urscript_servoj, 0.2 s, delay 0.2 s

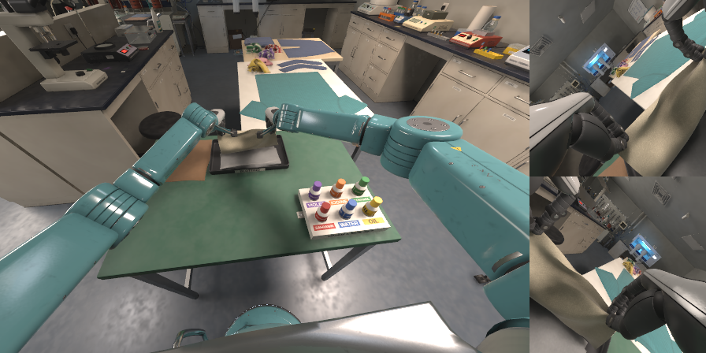R joints 87 20 -94 65 30 -45 68, 733 -115 918, 34 -1 -94, 94 9 34, 1, tips 16 40 123, 21 53 125, 4 60 124. L joints 68 5 -48 57 12 -54 35, 738 72 922, 31 -1 -95, -94 13 -31, 0, tips 12 -43 122, 19 -49 125, 4 -56 124. Torso joints 283. Base. Head -8 50. Camera 154 -11 1333, 64 -9 -77, -14 -99 0
servoj([1.5234, 0.3446, -1.6320, 1.1313, 0.5247, -0.7816, 1.1838]) # right
rq_move(252) # right
set_thumb([0.016, 0.040, 0.123]) # right
set_index([0.021, 0.053, 0.125]) # right
set_middle([0.004, 0.060, 0.124]) # right
servoj([1.1844, 0.0892, -0.8297, 0.9958, 0.2158, -0.9342, 0.6085]) # left
rq_move(255) # left
set_thumb([0.012, -0.043, 0.122]) # left
set_index([0.019, -0.049, 0.125]) # left
set_middle([0.004, -0.056, 0.124]) # left
set_torso([0.283])
set_base([0.000, 0.000, 0.0000])
set_head([-0.1388, 0.8721])

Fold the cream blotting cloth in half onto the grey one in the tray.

servoj([1.6072, 0.3641, -1.5942, 1.1699, 0.6628, -0.8516, 1.0709]) # right
rq_move(255) # right
set_thumb([0.017, 0.052, 0.119]) # right
set_index([0.020, 0.044, 0.121]) # right
set_middle([0.004, 0.059, 0.123]) # right
servoj([1.2517, 0.0964, -0.7977, 1.0590, 0.2645, -1.0503, 0.5677]) # left
set_thumb([0.017, -0.055, 0.118]) # left
set_index([0.020, -0.038, 0.121]) # left
set_middle([0.004, -0.054, 0.123]) # left
set_head([-0.1412, 0.8718])
